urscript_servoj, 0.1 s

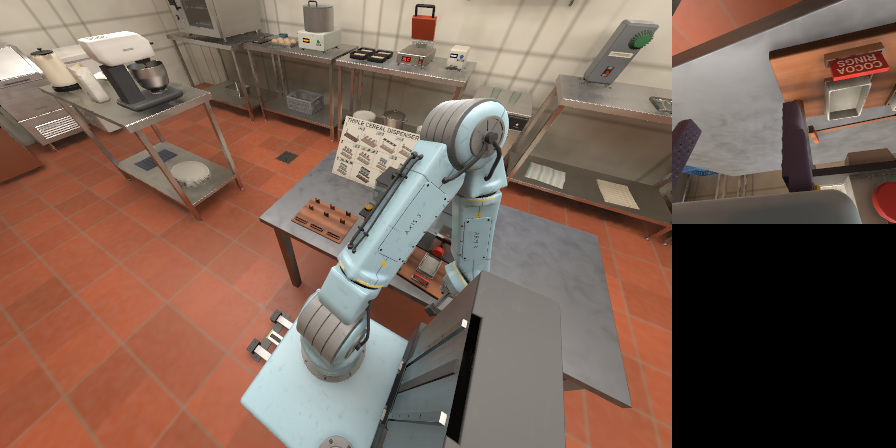R joints 100 40 -37 141 -63 -38 54, -160 -301 120, -4 -28 -96, 99 -13 0, 72. Torso joints 534. Base. Camera -20 119 778, 34 -55 -76, -85 -52 0
servoj([1.7480, 0.6959, -0.6536, 2.4582, -1.1057, -0.6631, 0.9443])
rq_move(1)
set_torso([0.534])
set_base([0.000, 0.000, 0.0000])

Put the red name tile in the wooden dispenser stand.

servoj([1.8142, 0.6841, -0.6742, 2.4361, -1.1960, -0.6763, 0.9639])
